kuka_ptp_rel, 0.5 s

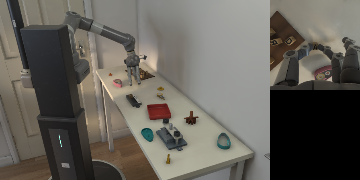R joints -20 78 -68 109 63 63 81, 485 -316 37, -5 -21 -98, -100 2 5, 12, tips 0 -18 176, 30 97 175, 0 18 178, -30 97 175. Torso joints 861. Base. Camera -1171 -641 749, 88 19 -43, 18 -98 -5

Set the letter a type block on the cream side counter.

PTP_REL {A1 0.22, A2 0.49, A3 0.55, A4 -0.13, A5 0.81, A6 -0.48, A7 -0.08}
GRIP(0.3)
SET_thumb({thumb_x 0.0, thumb_y -1.6, thumb_z 0.3})
SET_index({index_x 0.0, index_y -1.9, index_z 0.6})
SET_ring({ring_x 0.0, ring_y -1.9, ring_z 0.6})
